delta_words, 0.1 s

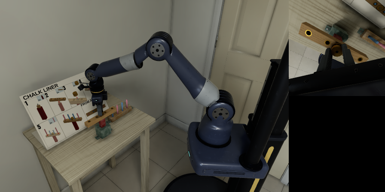R -231 656 878, 1 100 0, -8 0 100, 26. Base. Camera 813, 0 54 84, 100 0 0

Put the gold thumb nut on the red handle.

R down 3 cw 2 close 26
